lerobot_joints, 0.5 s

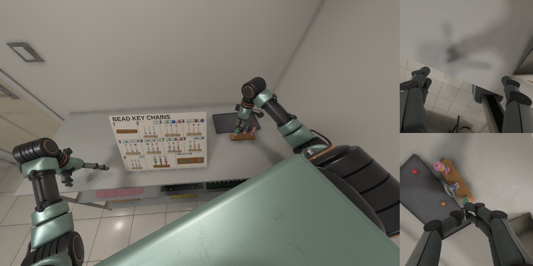R joints 8 48 108 51 -110 -114, 430 -423 926, 0 0 -100, -62 78 0, 0, tips 0 -5 144, 12 4 145, -12 5 146. L joints 23 17 90 17 -113 90, 522 340 876, 0 0 -100, 0 -100 0, 126, tips 0 75 145, 12 -74 147, -12 -74 147. Torso joints 734. Base. Camera 119 -33 1486, 52 -26 -81, -44 -90 0
{"right_j1.pos": 7.5, "right_j2.pos": 47.7, "right_j3.pos": 108.3, "right_j4.pos": 51.1, "right_j5.pos": -109.6, "right_j6.pos": -114.3, "right_grip.pos": 0, "right_thumb_x.pos": 0.0, "right_thumb_y.pos": -5.1, "right_thumb_z.pos": 144.2, "right_index_x.pos": 11.5, "right_index_y.pos": 4.3, "right_index_z.pos": 145.2, "right_middle_x.pos": -11.5, "right_middle_y.pos": 5.4, "right_middle_z.pos": 146.3, "left_j1.pos": 23.3, "left_j2.pos": 16.9, "left_j3.pos": 89.8, "left_j4.pos": 16.9, "left_j5.pos": -113.1, "left_j6.pos": 89.9, "left_grip.pos": 100, "left_thumb_x.pos": 0.0, "left_thumb_y.pos": 75.1, "left_thumb_z.pos": 145.4, "left_index_x.pos": 11.5, "left_index_y.pos": -74.1, "left_index_z.pos": 146.5, "left_middle_x.pos": -11.5, "left_middle_y.pos": -74.1, "left_middle_z.pos": 146.5, "t1.pos": 734.1, "forward.pos": 0.0, "left.pos": 0.0, "turn_left.pos": 0.0}

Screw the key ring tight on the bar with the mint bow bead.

{"right_j1.pos": 8.2, "right_j2.pos": 46.6, "right_j3.pos": 108.0, "right_j4.pos": 49.8, "right_j5.pos": -110.5, "right_j6.pos": -52.8, "right_grip.pos": 0, "right_thumb_x.pos": 0.0, "right_thumb_y.pos": 15.9, "right_thumb_z.pos": 131.2, "right_index_x.pos": 11.5, "right_index_y.pos": -10.4, "right_index_z.pos": 137.3, "right_middle_x.pos": -11.5, "right_middle_y.pos": -13.0, "right_middle_z.pos": 136.7, "left_j1.pos": 23.3, "left_j2.pos": 16.9, "left_j3.pos": 89.9, "left_j4.pos": 16.9, "left_j5.pos": -113.2, "left_j6.pos": 89.9, "left_grip.pos": 100, "left_thumb_x.pos": 0.0, "left_thumb_y.pos": 75.2, "left_thumb_z.pos": 145.4, "left_index_x.pos": 11.5, "left_index_y.pos": -74.1, "left_index_z.pos": 146.5, "left_middle_x.pos": -11.5, "left_middle_y.pos": -74.1, "left_middle_z.pos": 146.5, "t1.pos": 734.2, "forward.pos": -0.1, "left.pos": 0.0, "turn_left.pos": 0.0}
